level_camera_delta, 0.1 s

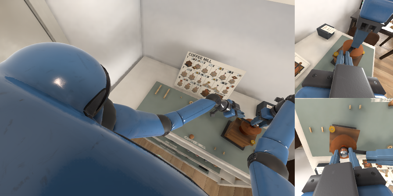R 608 660 256, -2 100 -1, -93 -2 36, 31. L 543 663 311, 88 45 -16, -18 -1 -98, 7. Base. Camera 882, 0 84 54, 100 0 0

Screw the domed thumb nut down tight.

R500499500500444500500 L500500500500500500493 B500500500
